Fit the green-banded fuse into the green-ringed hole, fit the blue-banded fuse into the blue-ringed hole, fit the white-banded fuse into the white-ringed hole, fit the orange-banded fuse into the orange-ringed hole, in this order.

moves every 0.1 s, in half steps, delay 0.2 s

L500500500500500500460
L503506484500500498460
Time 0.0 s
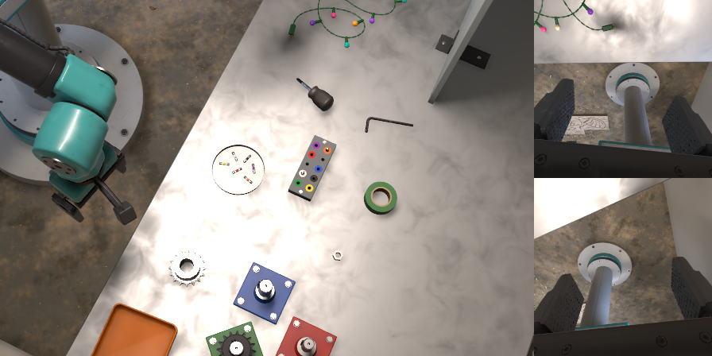C570 R443786350500600499441500420094 L520784456501600500441500419094

L506516460498498498460
L511528435497496495460
L515536415495494493460
L518540404494494491460
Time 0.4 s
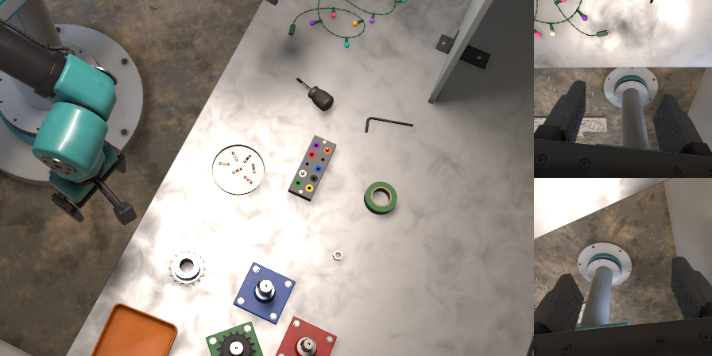C570 R443786350500600499441500420094 L522787448503600499442500419064

L519542398492494488460
L518540400493492486467
L519542398491492486500
L518540400491492486500
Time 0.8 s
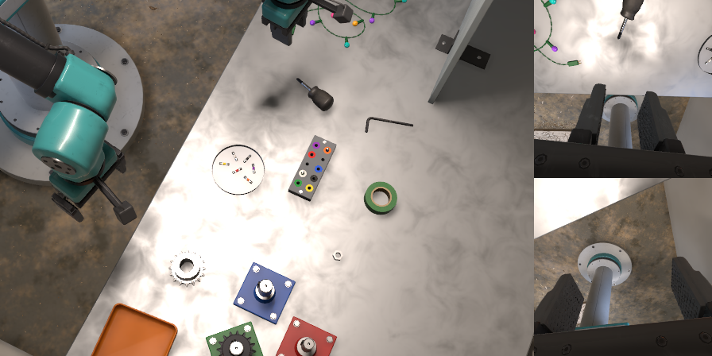C570 R443786350500600499441500420094 L526796427511599495446501416028

L519542396491492486500
L520540400491492486500
L519542398493492486500
L518546400493492486500
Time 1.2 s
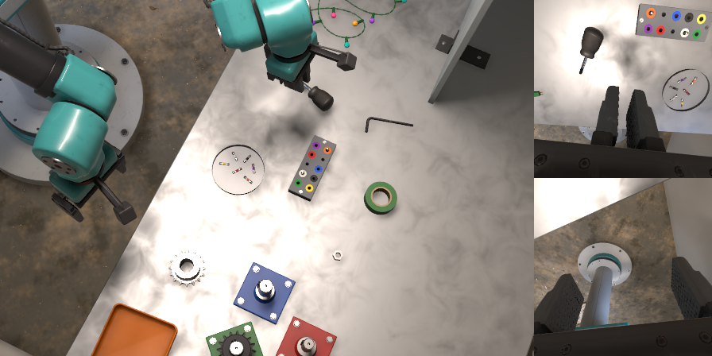C570 R443786350500600499441500420094 L530805405521597490452501412013

L520550404492494488500
L518554412492494490500
L514556423494494491500
L509554445
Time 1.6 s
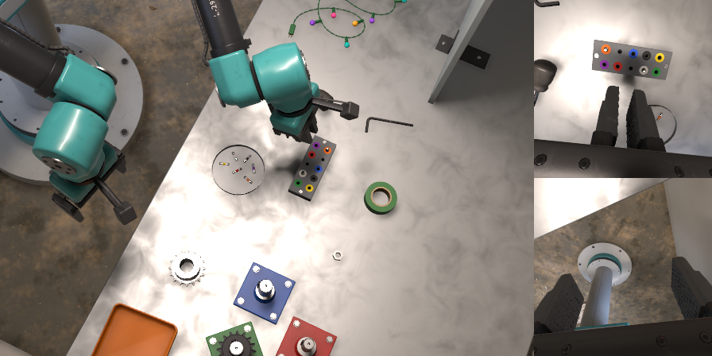C570 R443786350500600499441500420094 L534815385529595486456500410013

L506544469
L505530487498500498500
L503514496
hold
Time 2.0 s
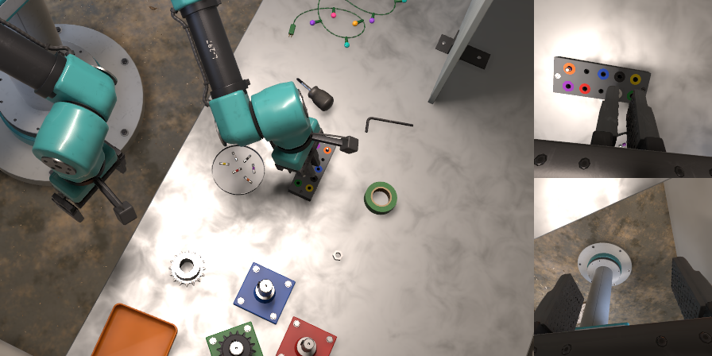C570 R443786350500600499441500420094 L536825376532594485458500409013

hold
L500502500
L502514502
L503528505
L503534505
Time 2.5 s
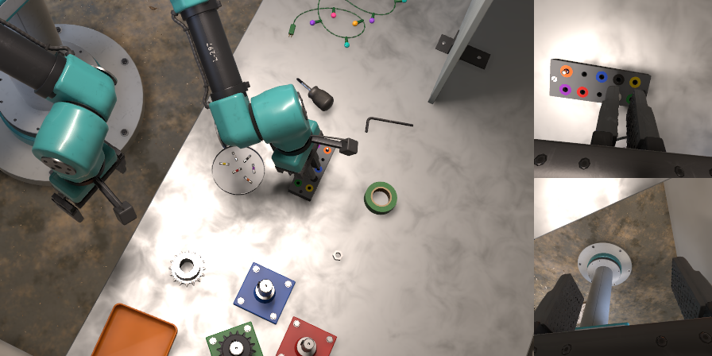C570 R443786350500600499441500420094 L536826376532593485458500409013

L503532505
L502526502
L500518500
L500510500
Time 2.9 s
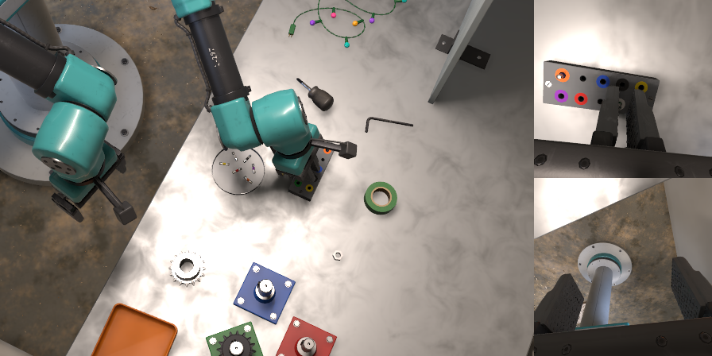C570 R443786350500600499441500420094 L537832377532593485458500409013

hold
hold
hold
L500500500500500500487
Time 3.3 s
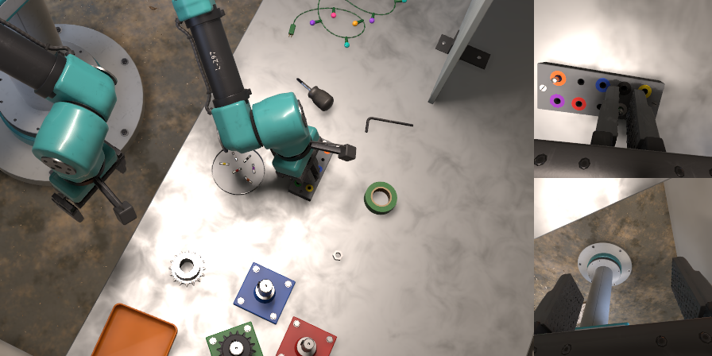C570 R443786350500600499441500420094 L537834377532593485458500409013

hold
hold
hold
L500496500
L500490500
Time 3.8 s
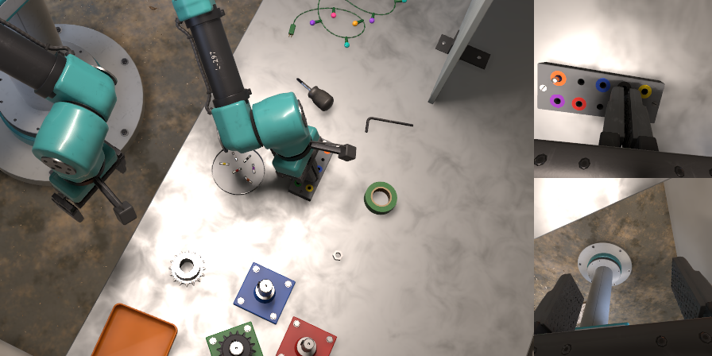C570 R443786350500600499441500420094 L537834377532593485458500409004

L500484500
L500482500
L497484493
L491486482
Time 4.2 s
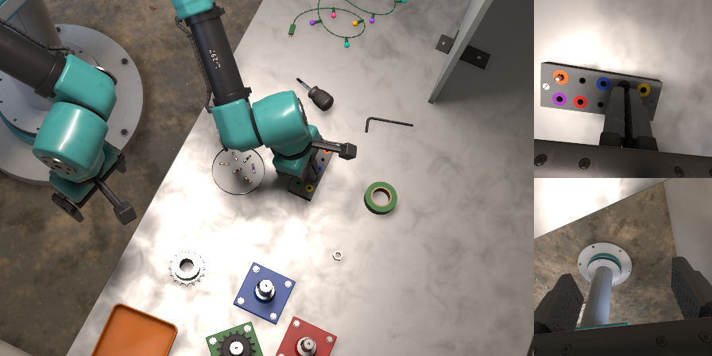C570 R443786350500600499441500420094 L537832377532593485458500409004

L487492475
L488504479
L495510487
hold
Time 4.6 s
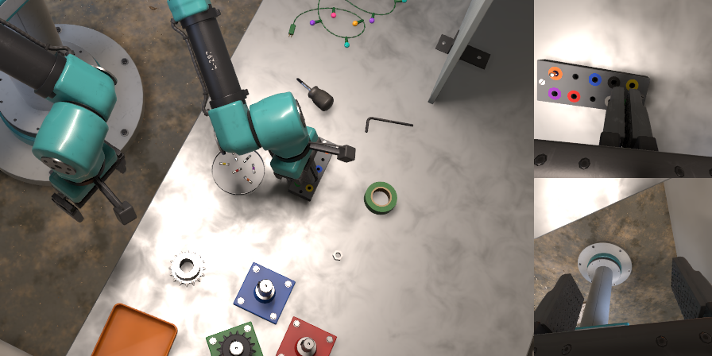C570 R443786350500600499441500420094 L535830373532593485458500409004

hold
L500500500
hold
hold
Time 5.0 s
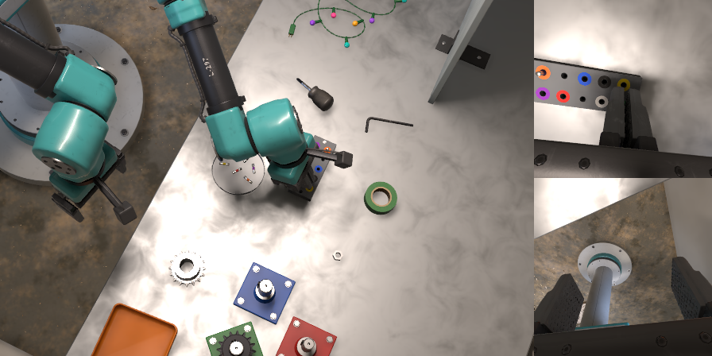C570 R443786350500600499441500420094 L534831372532593485458500409004

L500502500
L500504500
L500506500
L500508500
L500510500
L500510500
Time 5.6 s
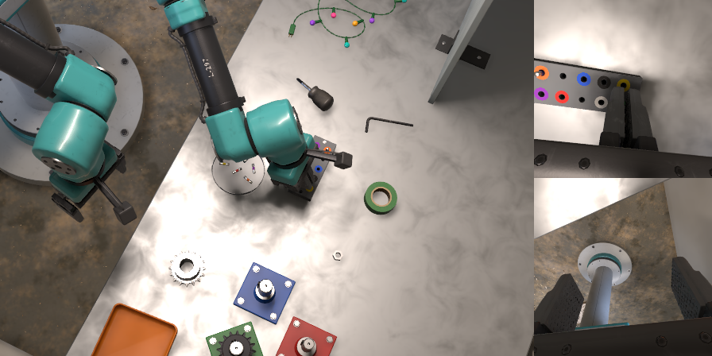C570 R443786350500600499441500420094 L534832372532593485458500409004

L500510500
L500510500
L500508500
hold
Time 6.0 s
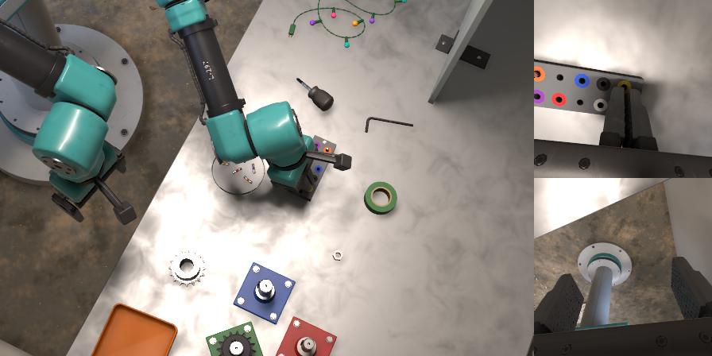C570 R443786350500600499441500420094 L534834372532593485458500409004

hold
L500504500500500500510
hold
hold
hold
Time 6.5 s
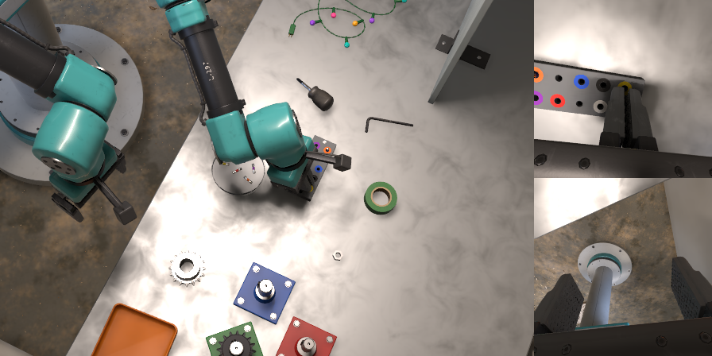C570 R443786350500600499441500420094 L534834372532593485458500409008

L500490500
L500468500
L515460517
L543472548
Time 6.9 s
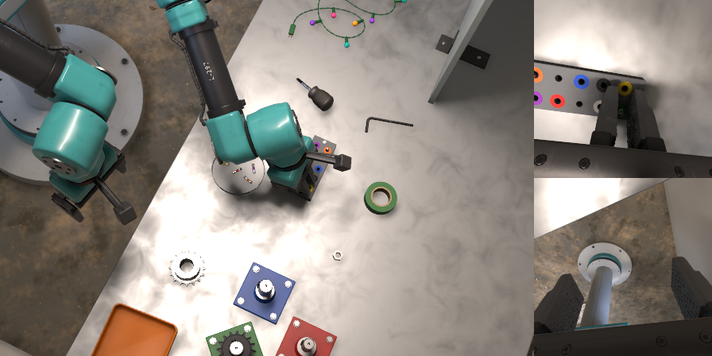C570 R443786350500600499441500420094 L534832372532593485458500409014

L561488570
L561496570
L548510555
L530524535
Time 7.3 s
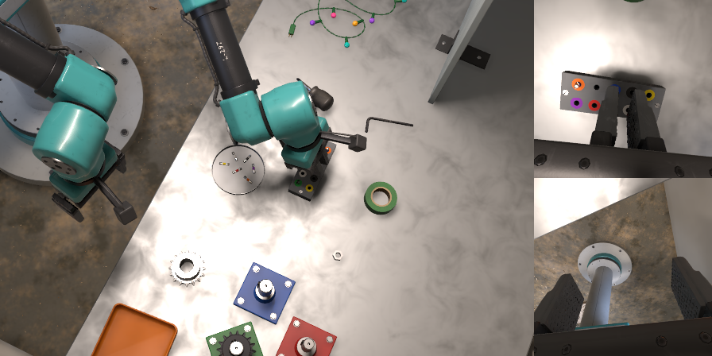C570 R443786350500600499441500419094 L544828383532593485458500409014

L511530515
L505526505
L500516500
hold
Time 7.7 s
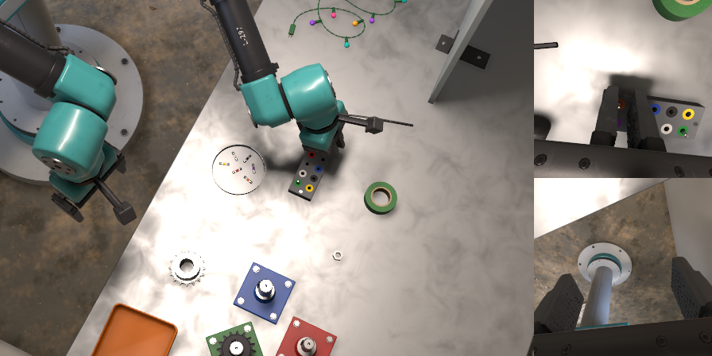C570 R443786350500600499441500420094 L549833390532593485458500409014

hold
hold
L500500500500500500486
hold
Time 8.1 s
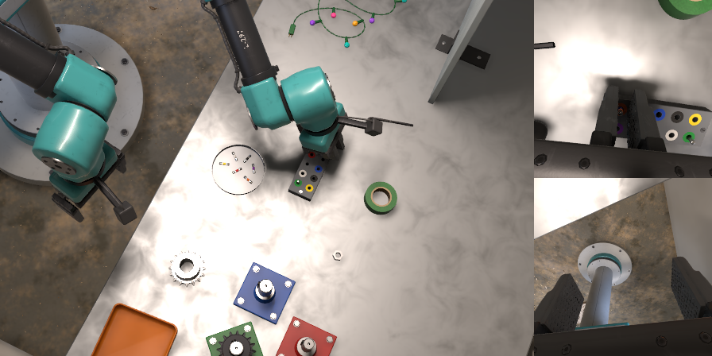C570 R443786350500600499441500420094 L549834390532593485458500409014

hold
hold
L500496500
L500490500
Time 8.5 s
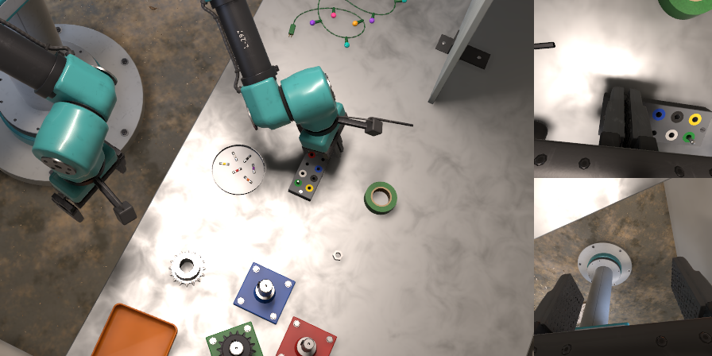C570 R443786350500600499441500420094 L549834390532593485458500409004

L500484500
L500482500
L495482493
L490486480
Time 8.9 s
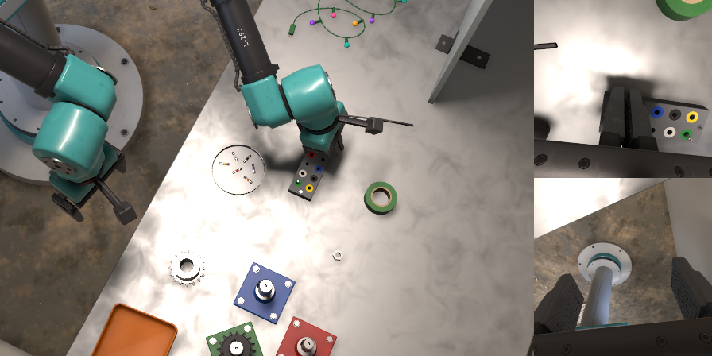C570 R443786350500600499441500420094 L549832390532593485458500409004

L484492468
L481498461
L483502464
L487510473
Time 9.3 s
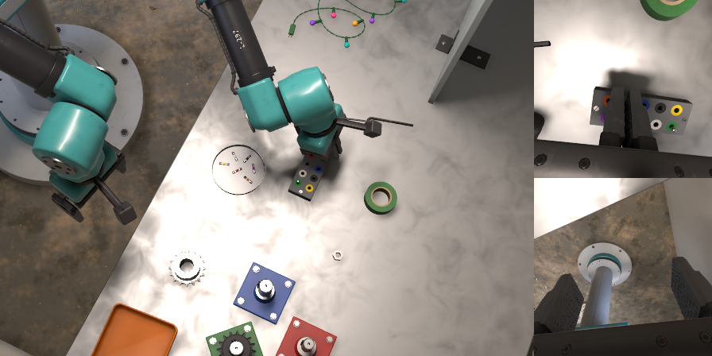C570 R443786350500600499441500420094 L547829385532593485458500409004

L495510487
hold
hold
hold
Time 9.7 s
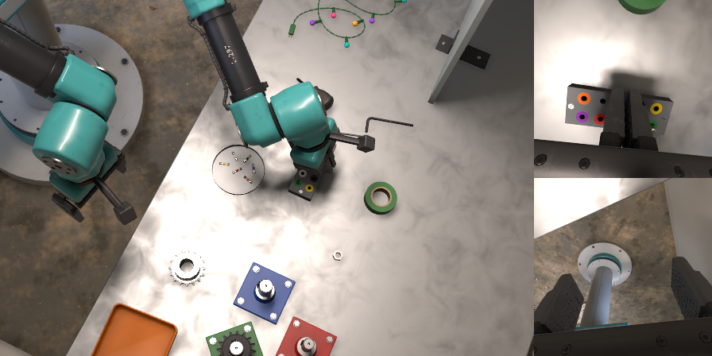C570 R443786350500600499441500420094 L544831380532593485458500409004

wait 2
L500502500
hold
L500506498
L500510500
L500512500
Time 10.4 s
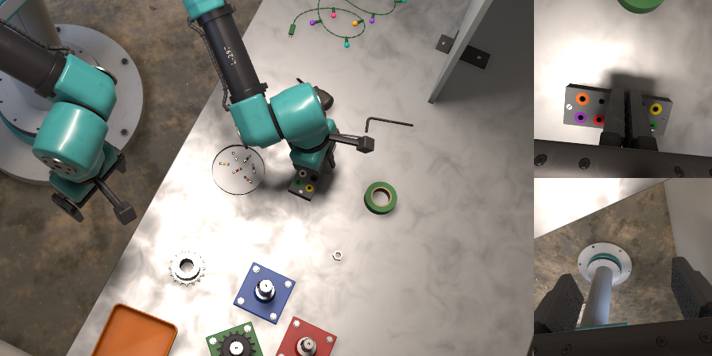C570 R443786350500600499441500420094 L544831380532593485458500409004

L502510500
L500512500
L500510500
L500508500
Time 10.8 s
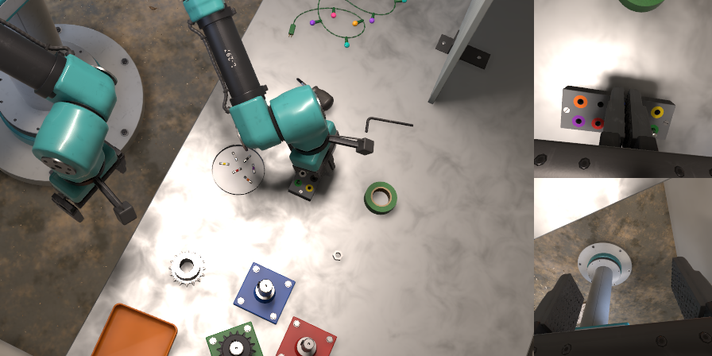C570 R443786350500600499441500420094 L544833380532593485458500409004

hold
hold
L500500500
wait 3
R522514515498502498460 L500500500500500500510
R544530534497504495460 L500498500
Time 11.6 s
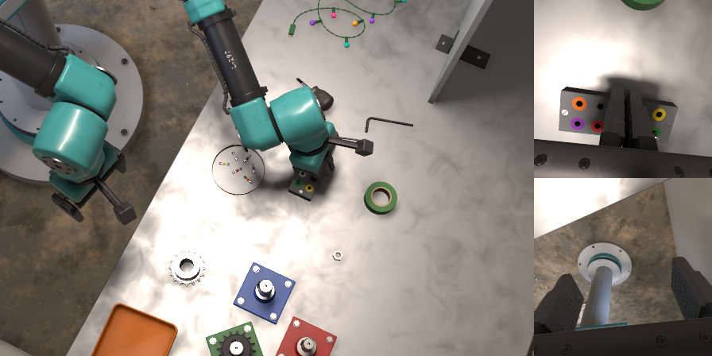C570 R443786350500600499441500420094 L544834380532593485458500409004

R564546548493504493460 L500482500
R578554557490506490460 L499464504496500501500
R583558562488508489460 L497446524489500506500
R586556560488508487460 L492438547480500510510
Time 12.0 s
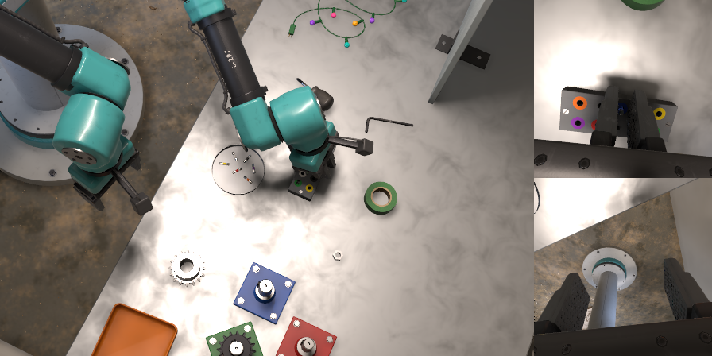C570 R456795360505600495438499422067 L544830380532593484458499409014

R584556560489508485460 L489434565473500513500
R586558560487510483461 L484436576468500516500
R586558560487510483500 L484436580466500518500
R584560560489508485500 L486438579466500518500
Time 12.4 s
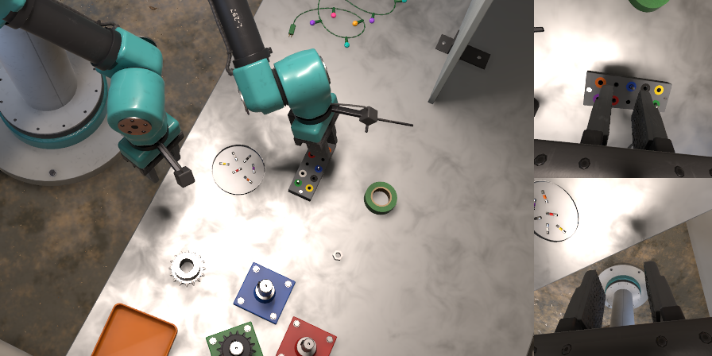C570 R472806371513598486433498426035 L542819391526592469458482411024

R584566558488508487500 L485440574470500516500
R580566547490508488500 L487450563477500514500
R567566534492506488500 L490462549484500509500
R551562521494504491500 L494472538489500506500
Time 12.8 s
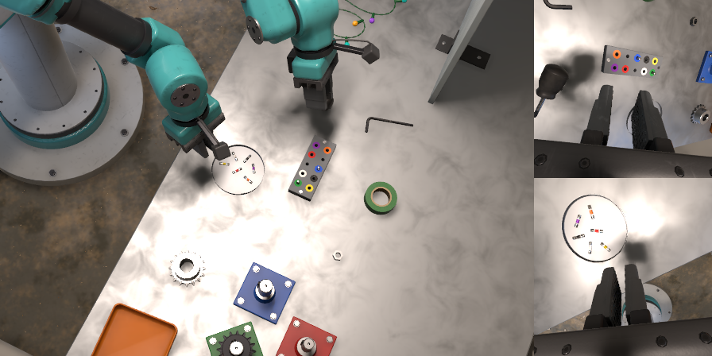C570 R491820384521595477428499430009 L539806407516584449462457418024

R534548505 L496486518
R519534498
R509518496
L500500500
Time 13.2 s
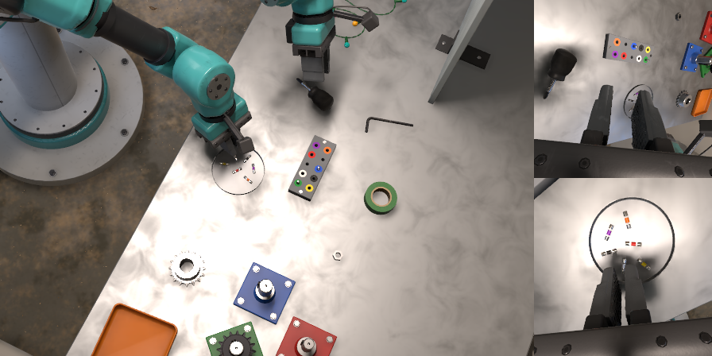C570 R500832388525593473427500432009 L538801414513581443463450421024

hold
R498500500
R500502498
R504508489500506500500
R508514481500510500500
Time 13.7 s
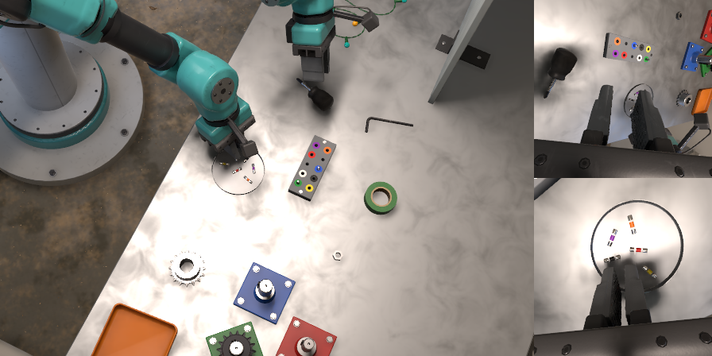C570 R501833387525593473427500432009 L538801413513581443463450421024

R510516480500508500500
R510514482
R507514487
R503512495
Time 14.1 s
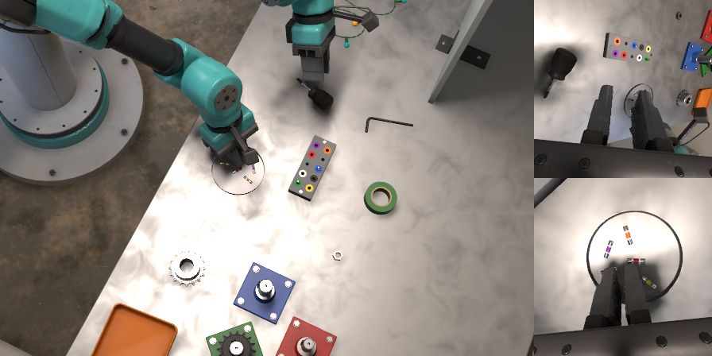C570 R503836384524593472423500436009 L538801413513581443463450421024

R500510498
R500506500
R500506500
R500506500
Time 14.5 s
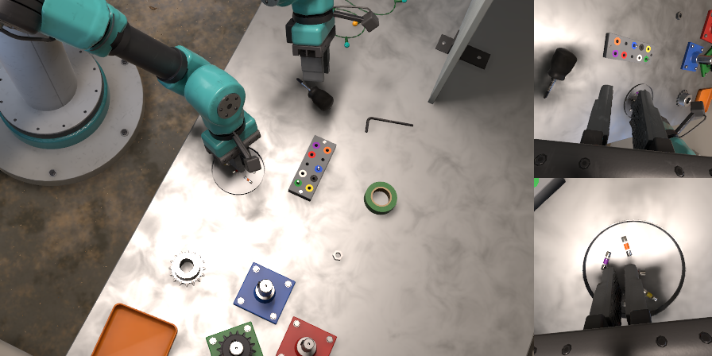C570 R503838382524593472423500436009 L538801413513581443463450421024

R500504500
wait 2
R500502500
R500500500498500500491
hold
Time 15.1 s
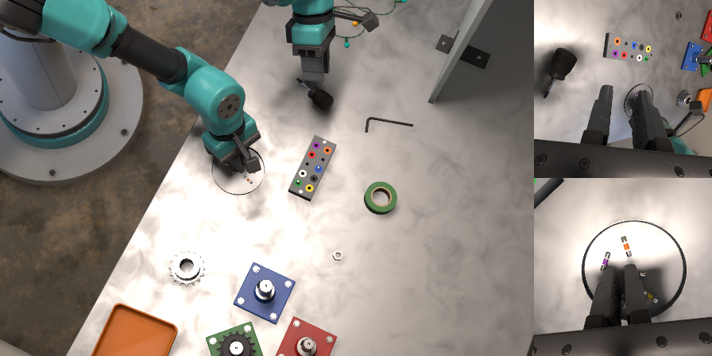C570 R503839382524593472423500436009 L538801413513581443463450421024

R500500500500500500500
hold
R500498500500502500500
R500486500502512502500
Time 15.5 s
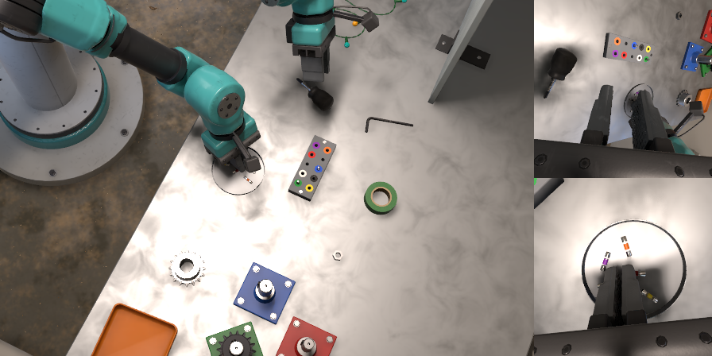C570 R503839382524593471423500436004 L538801413513581443463450421024

R498472500505528505500
R498470498513546509500
R498476498520560510500
R500478502528568512500
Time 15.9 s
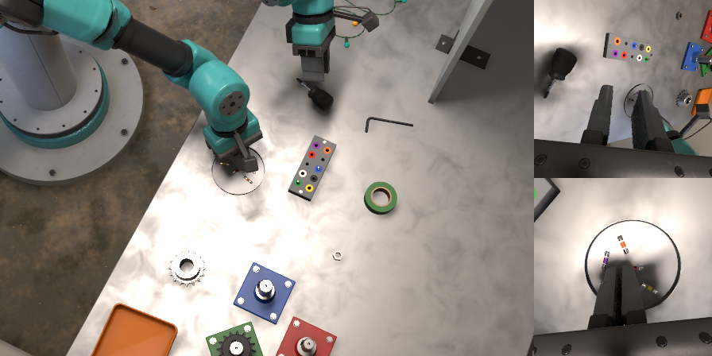C570 R503834382515595472412500453004 L538801413513581443463450421024

R502480502536566513500
R505482503545562511500
R509482504556558505500
R513482505566554499500
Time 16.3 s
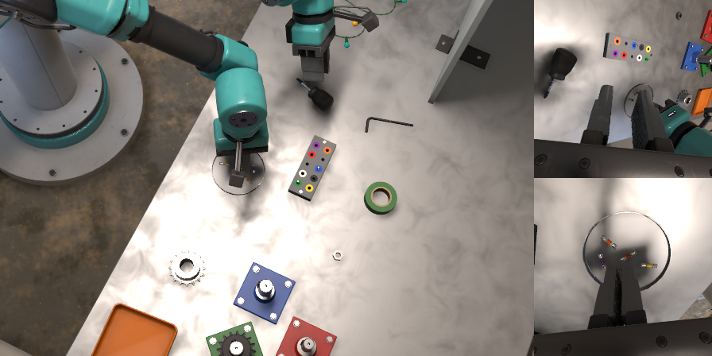C570 R503830382498600495400498499004 L538801413513581443464450421024

R518482504575548493500 L489504483
R522480500581540484500 L471512461
R525480497579530473500 L452520437
R526480493572522468500 L439526420
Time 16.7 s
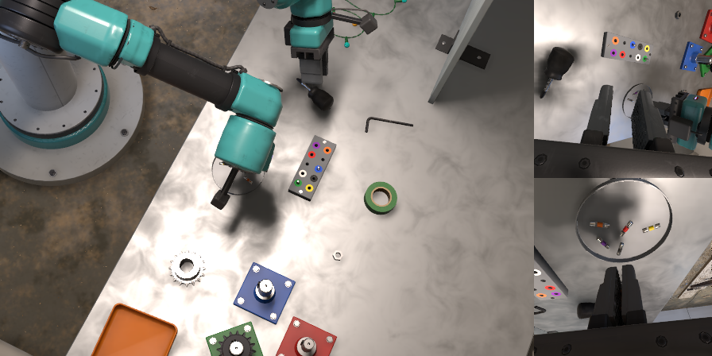C570 R507826384509589545406494532004 L535802410513581443464450421024

R522482490560516467500 L437524418
R520484490549510469500 L444524425
R514488493531506478500 L460516447
L471512461
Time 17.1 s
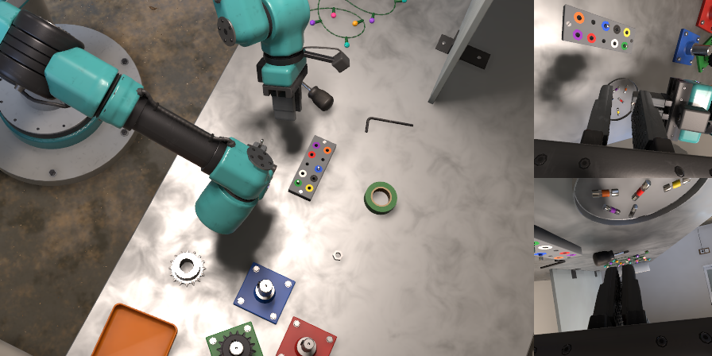C570 R512821382533556576409498541004 L522807393513581443464450421024

R500500498 L482506478
hold
hold
L500500500
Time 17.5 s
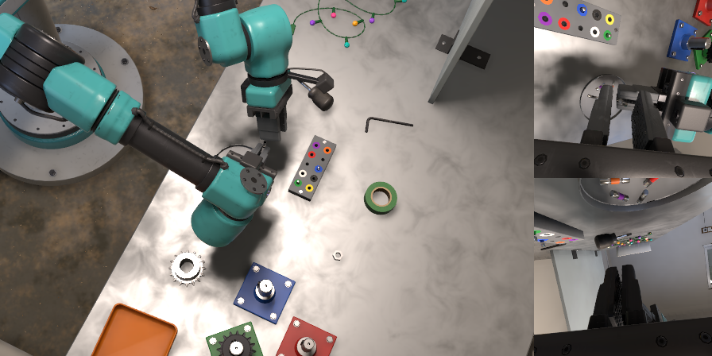C570 R513821382537550578409500542004 L518809387513581443464450421024

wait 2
L500502500
L499510494
L498520489
L496522489
L496516491
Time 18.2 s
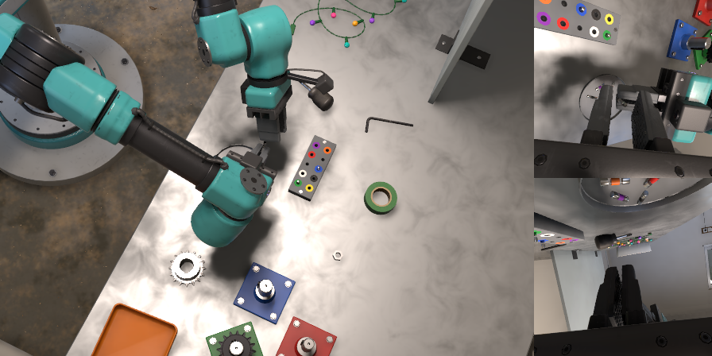C570 R513821382537550578409500542004 L518810386513581443464450421024

L497510495
L498506498
L500504498
L500502498500500500476
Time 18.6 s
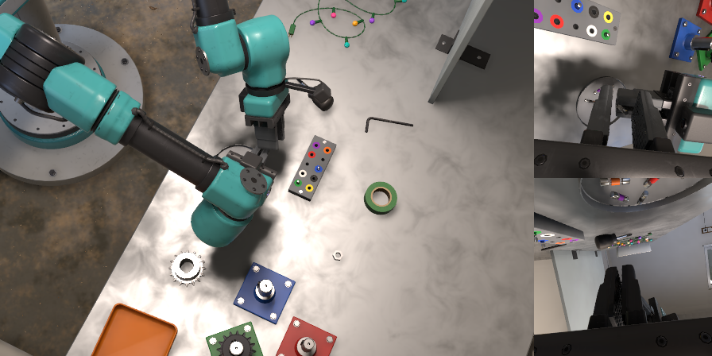C570 R513821382537550578409500542004 L517814385513581443463450421024

hold
hold
hold
hold
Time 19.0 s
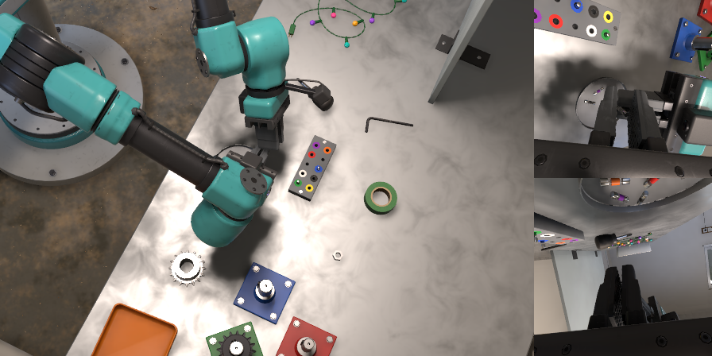C570 R513821382536550578409500542004 L517814384513581443463450421007

hold
hold
hold
R500500500500500498510
hold
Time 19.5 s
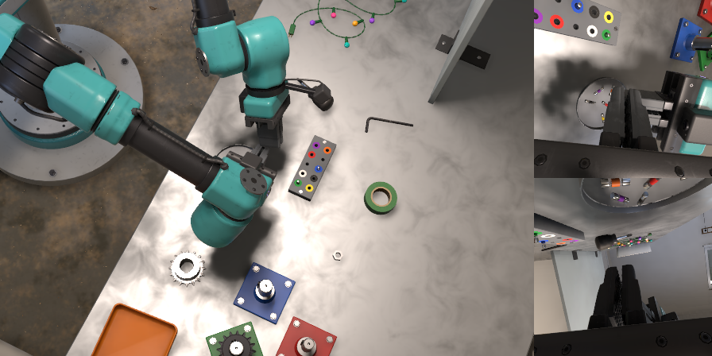C570 R513821382536550578409500542004 L518814385513581443463450421004

R500500500
hold
R497496493
R490490480
R482484466494490491500 L507504497504500499500
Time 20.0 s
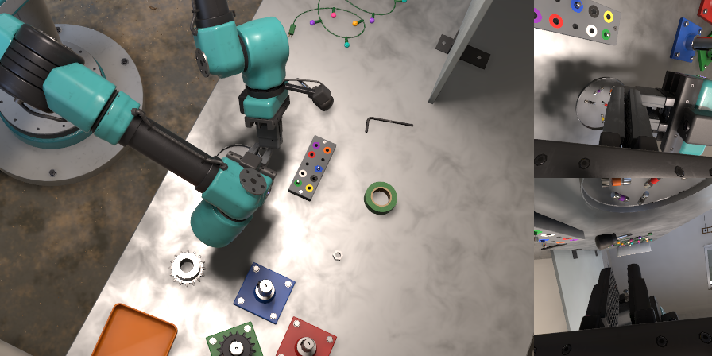C570 R513821382537550578409500542014 L517814384513581443463450421004

R474478458482474476500 L520512492511500496500
R468478457472456459496 L542524482525500489500
R466480456464442446500 L564536474543502478500
R467486461463440443500 L573548472552500474500
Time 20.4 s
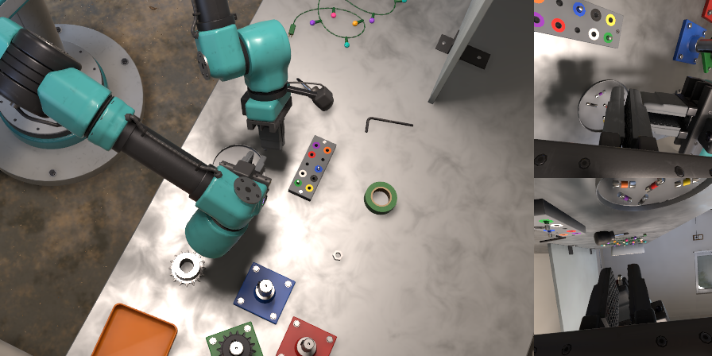C570 R508817374533553578406515530014 L520816383514584448462456419004

R468486465467448452500 L566550477548498475500
R477488473476462467500 L548548483537500481500
R488496487489480483500 L526540491521500488500
L509528496507500493500
